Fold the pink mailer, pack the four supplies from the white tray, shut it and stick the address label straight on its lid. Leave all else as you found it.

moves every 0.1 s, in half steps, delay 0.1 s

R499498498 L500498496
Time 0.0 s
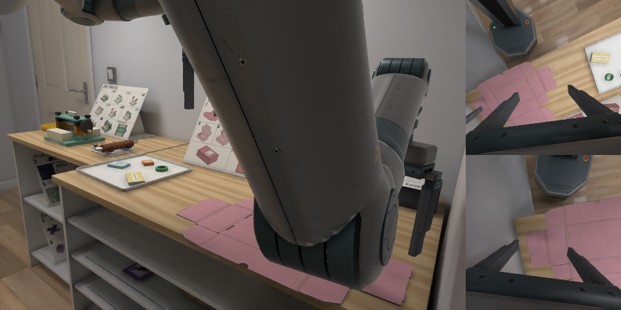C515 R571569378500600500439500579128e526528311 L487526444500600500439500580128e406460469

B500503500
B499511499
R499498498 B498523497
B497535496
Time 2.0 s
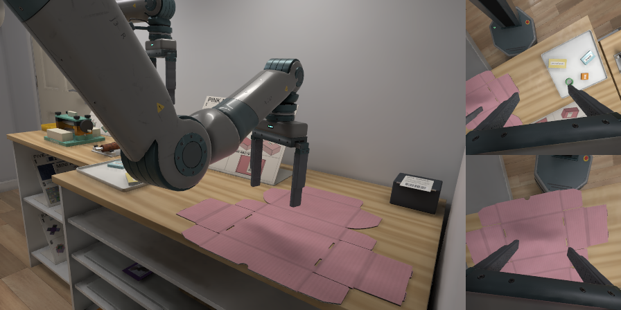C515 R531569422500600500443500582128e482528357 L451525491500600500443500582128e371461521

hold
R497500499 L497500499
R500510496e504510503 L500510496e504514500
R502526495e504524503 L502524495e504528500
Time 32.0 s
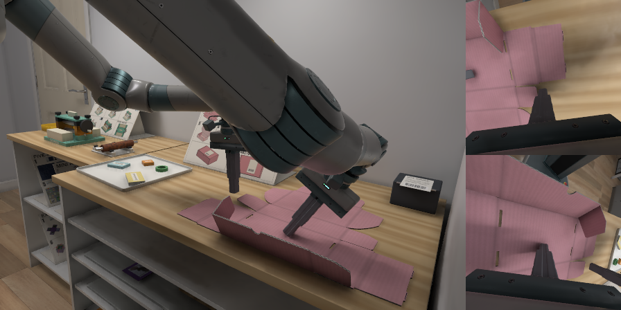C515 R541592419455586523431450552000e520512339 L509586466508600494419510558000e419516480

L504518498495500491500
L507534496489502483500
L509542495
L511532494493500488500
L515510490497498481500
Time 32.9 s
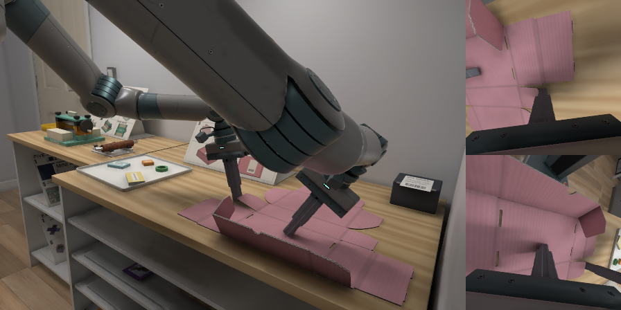C515 R541592419455586523431450552000e520512339 L512590464529595491422529556000e407523480

L550448466509494484500
L559456454504498495500
L560466451500500504500
L561482448495504512500
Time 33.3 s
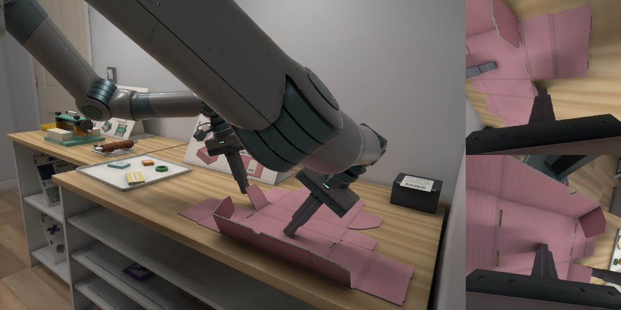C515 R541592419455586523431450552000e520512339 L522582458537593496423533555000e413523476

L562496447492506518500
L560516451489508522500
L556532457491506525500
L545548466498504529500
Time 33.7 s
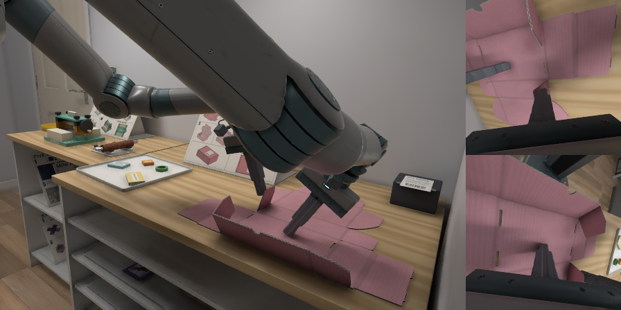C515 R541592419455586523431450552000e520512339 L531582451527596491422528557000e430518468

L534556474503502530500
L519542485505502522500
L506518494
L489482506498500496500e490498519
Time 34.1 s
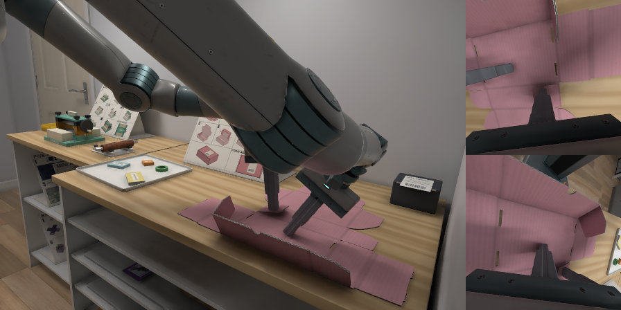C515 R541592419455586523431450552000e520512339 L536591446512599491420515558000e444512458

L476452515494500489500
L461440528
L449442535499500498500
L439460543504500507500
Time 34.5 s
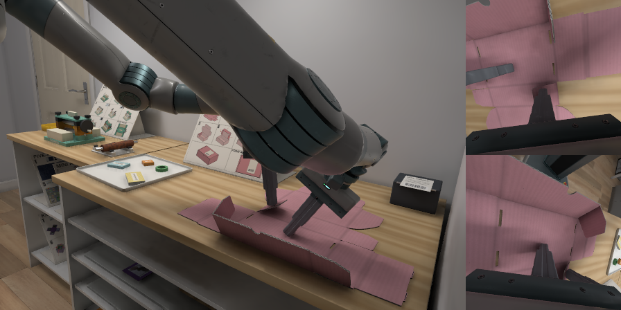C515 R541592419455586523431450552000e520512339 L533584449515598489421519558000e436513467

L428474547506500511500
L408488544
L386498538503500505500
L370508526504500507500
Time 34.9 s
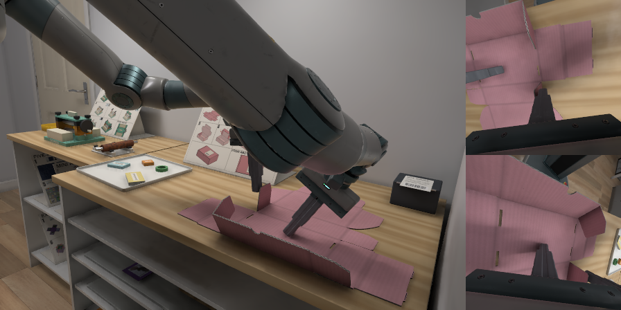C515 R541592419455586523431449552000e520512339 L520580456511599492420514558000e426516475

L365516515506500511500e403526544
L365524504508500514500e412522535
L364528497509500516500
L364530493510500518500
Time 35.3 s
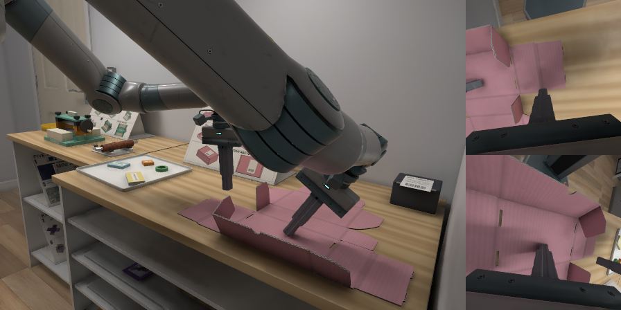C515 R541592419455586523431450552000e520512339 L498582459507600496419508559000e409520482

L371528494510500518500
L408520494508500514500
L450512496
hold
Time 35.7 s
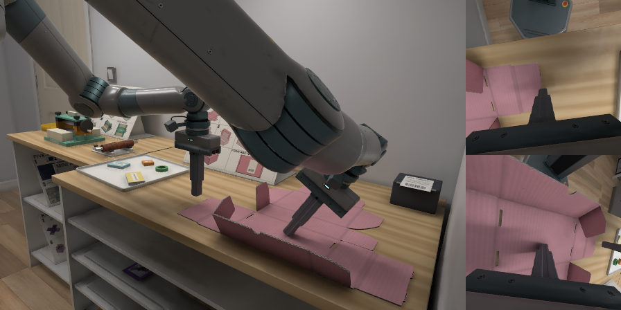C515 R541592419455586523431450552000e520512339 L479587458499600501419498559000e399523484

hold
hold
hold
hold
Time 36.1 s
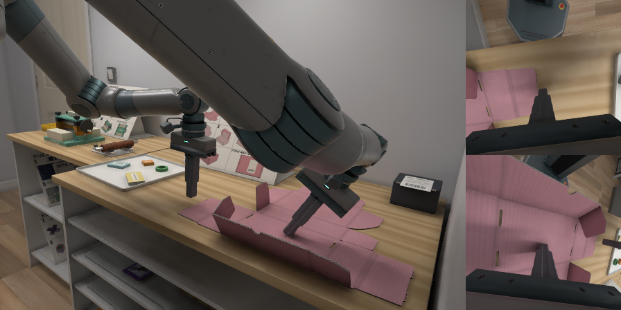C515 R541592419455586523431450552000e520512339 L478587458497600502419497559000e399523483

L500518500500502500500
L502536499
L502542499
L502532499
L502516499
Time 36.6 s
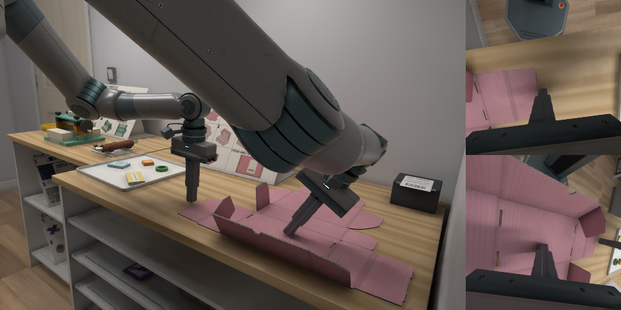C515 R541592419455586523431450552000e520512339 L479593458497600501420497559000e399525482

L503506496
L506502494
L510502492
hold
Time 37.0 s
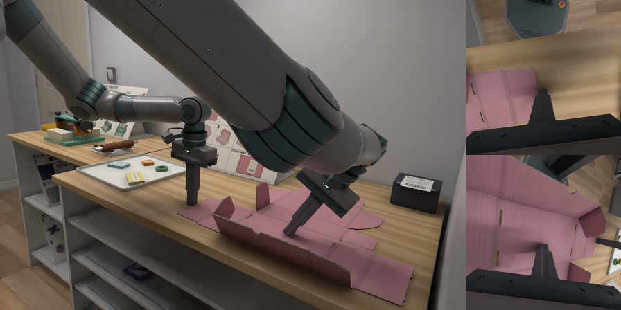C515 R541592419455586523431450552000e520512339 L479594458497600502419496559000e400525481

L508502493
L504498495
L504494495
L504488495
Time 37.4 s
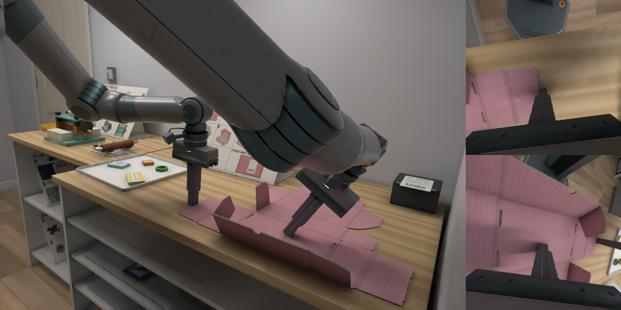C515 R541592419455586523431450552000e520512339 L480594458497600502419496559000e401525481

L504482495
L503478494
L505476493
L507472492
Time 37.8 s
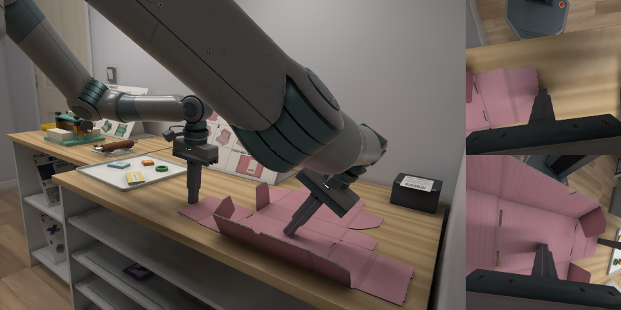C515 R541592419455586523431450552000e520512339 L480591458497600502420496559000e401524481

L510470490
L512468489
L516466487
L518466483
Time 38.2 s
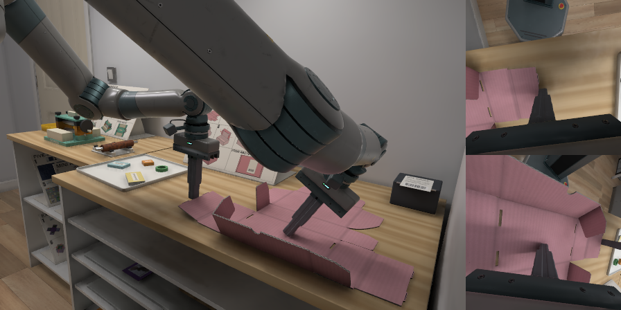C515 R541592419455586523431450552000e520512339 L480587457496600502419496559000e403523482

L522466481
L525466479
L527468478e529488498
L520478482
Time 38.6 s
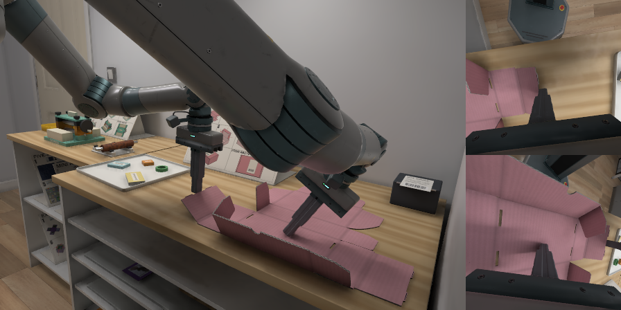C515 R541592419455586523431450552000e520512339 L484581455496600502419496559000e407522481

L510490490
L488502507496502493500
L467510523492502490500
L456520529489500483500
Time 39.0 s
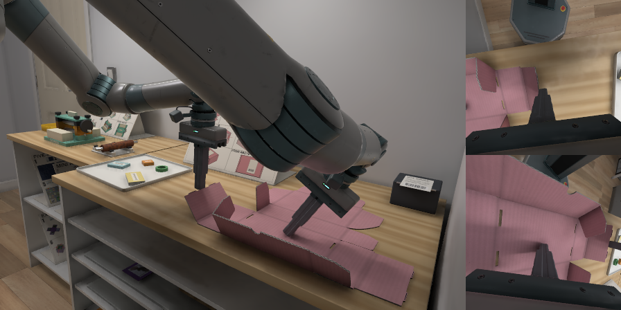C515 R541592419455586523431450552000e520512339 L484580454498600501420497559000e404521483

L460524527485500481500
L473520517489500483500
hold
hold
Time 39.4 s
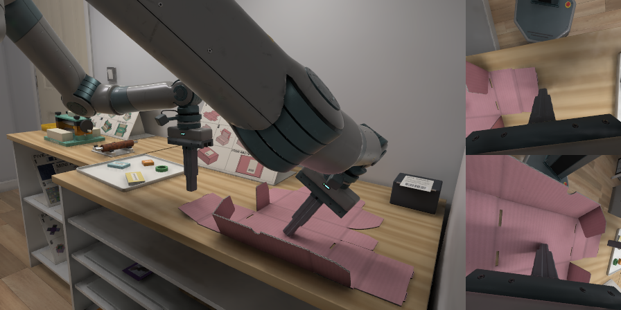C515 R541592419455586523431450552000e520512339 L478583459507600494420509559000e392522487

hold
hold
hold
hold
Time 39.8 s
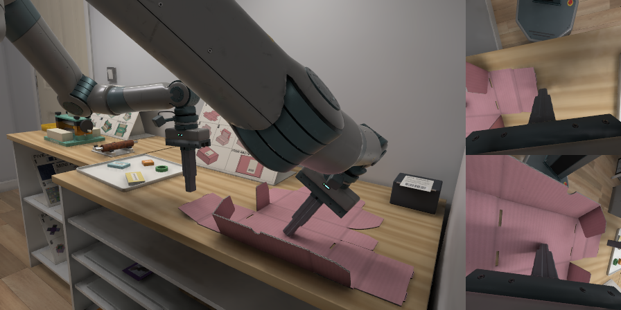C515 R541592419455586523431450552000e520512339 L478583459508599494420510559000e391522487

L500514500498500496500
L502528499494500494500
L502542499492498490500
L504542498492498490500
L504538495495500491500
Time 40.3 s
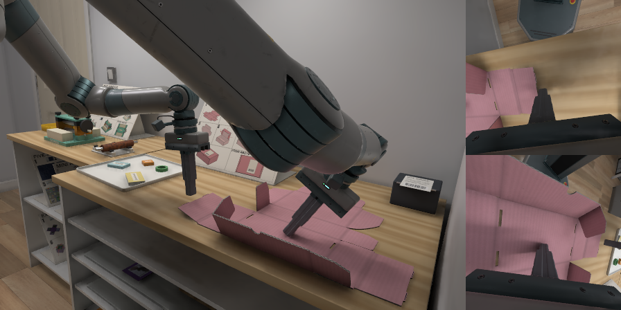C515 R541592419455586523431450552000e520512339 L478588459511599491420514559000e388524486

L508526493496500493500
L514506488496498484500
L521482484493496472500
L523458483491496459500
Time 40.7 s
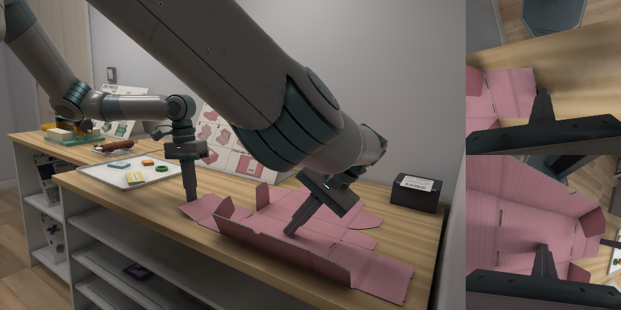C515 R541592419455586523431450552000e520512339 L480592457518598488421521558000e384526484

L528438480488494454500
L539420472490494457500
L550410463494492464500
L560408456502492474500
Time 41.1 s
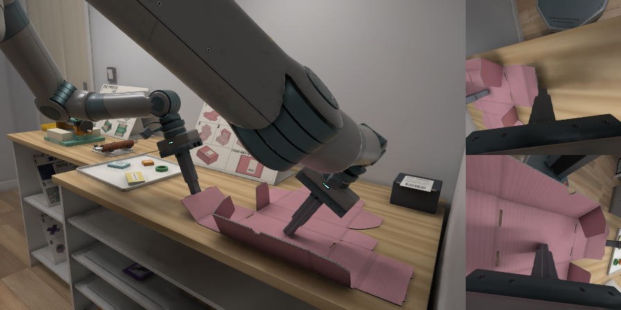C515 R541592419455586523431450552000e520512339 L485582454541590484427542553000e375527484

L567412447506492483500e559514479
L575422441513492491500e593516469
L582434437516492496500e617514459
L591452429515494503500
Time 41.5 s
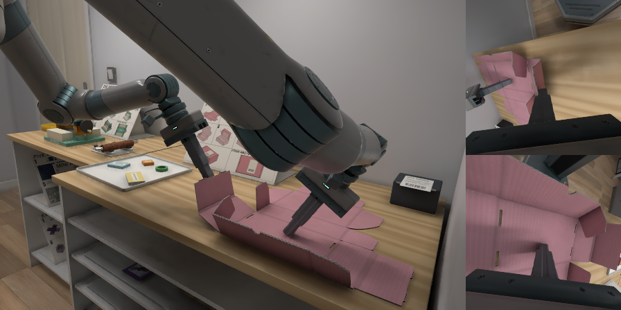C515 R541592419455586523431450552000e520512339 L496568446550586490429547552000e386529479

L591466429514498508500
L569480446508500510500
L533490473
L489500506498500501500
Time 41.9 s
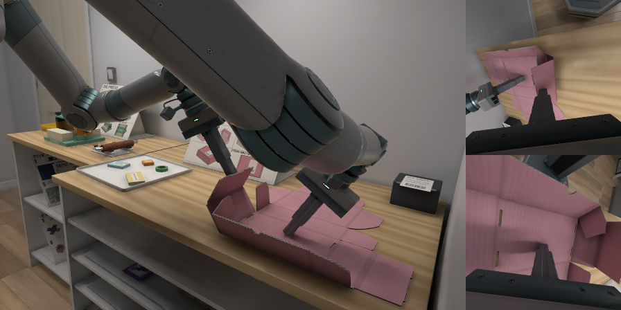C515 R541592419455586523431450552000e520512339 L509563436547588497426541554000e405530472

L455508530495500496500
L436512545493502495500
L429516550493502495500e404494546
L433524548494502497500
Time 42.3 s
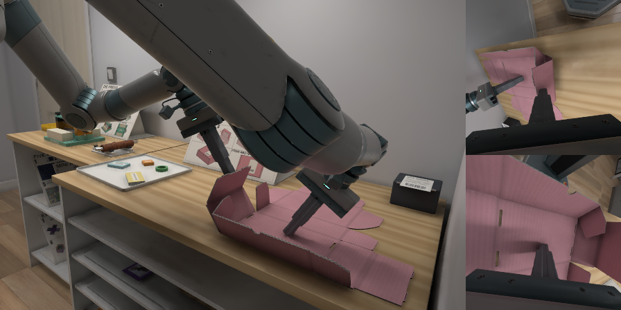C515 R541592419455586523431450552000e520512339 L503564441548587495427543553000e393530477

L439534547496502500500
L442542543495502503500
L446544543
L450550541496502502500
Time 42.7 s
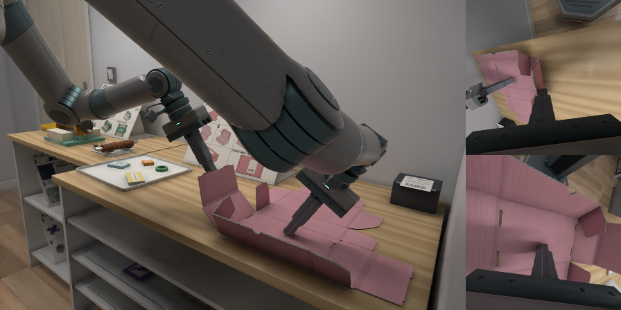C515 R541592419455586523431450552000e520512339 L493569448548587492428545553000e380528482

L454554537
L468542525
hold
hold
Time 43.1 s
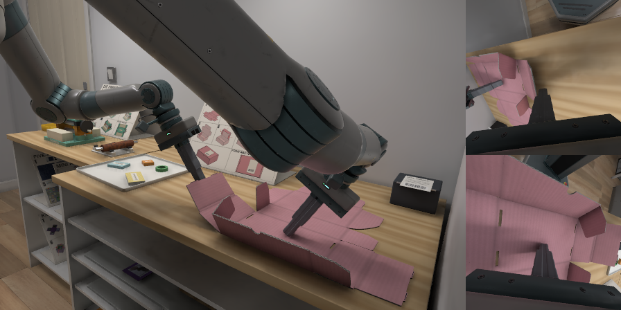C515 R541592419455586523431450552000e520512339 L486577454548587490428545553000e372528483

hold
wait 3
L501498497
R494510494 L502498495 B501501500
R496510489 L502498492 B501503500
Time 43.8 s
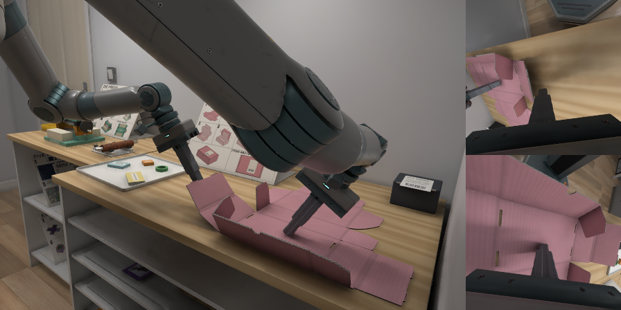C515 R541592419455586523431450552000e520512339 L486578454548587490428545553000e372528483

R499510485 L503500489 B501506500
R499510482 L503500485 B502507500
R499510478 L503500480 B503509499
R500510475 L507500476 B503510499
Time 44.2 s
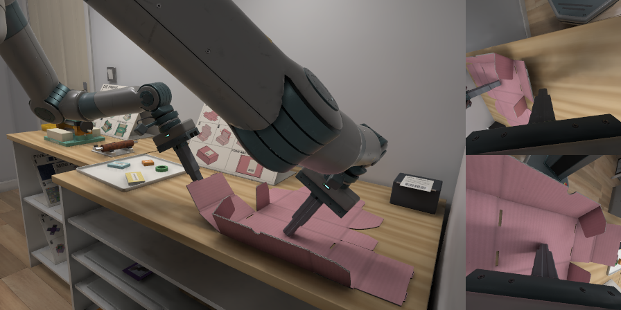C515 R541592419455586523431450552000e520512340 L485578454548587490428545553000e372529485

R503510473 L510500472 B503512500
R503510469 L509498470 B503513500
R505510468 L509498467 B504514500
R504510466 L511498466 B504515500
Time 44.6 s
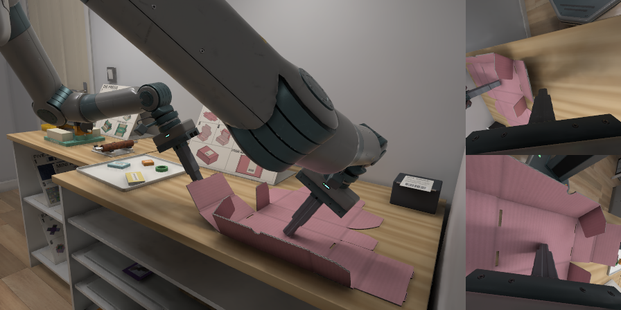C515 R541592419455586523431450552000e518512340 L485578455548587490428545553000e373531487

R505510463e505498477 L511500462 B505515500
R505510463 L513500461 B504516499
R507510462 L511500462e524510482 B505516499
R507510462 L512498459e526510481 B504517499
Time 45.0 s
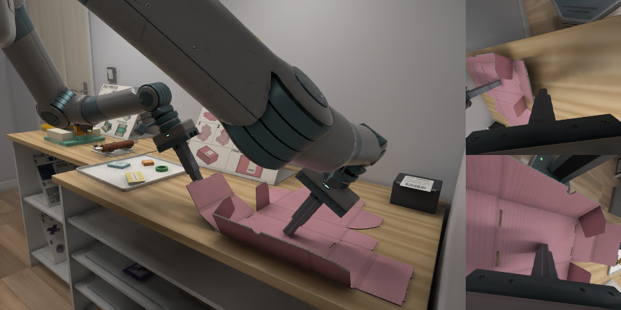C515 R541592419455586523431450552000e517512342 L486578455548587490428545553000e375533490

R506510460 L511498462e523510480 B505516500
R507510462 L513498461e524512478 B504516500
R505510463 L511498462 B504515500
R506510465 L512500464 B504515499
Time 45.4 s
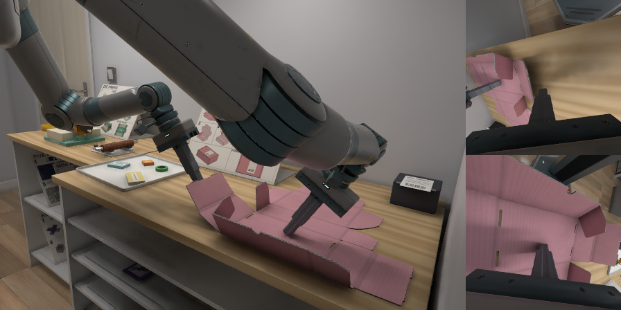C515 R541592419455586523431450553000e516511343 L485578455548587490428545553000e376535493

R504510466 L511498466 B504514499
R503510469 L510500469500498500500 B504513500
R502510471 L508498473 B503511500
R500510475 L506498474 B503509500
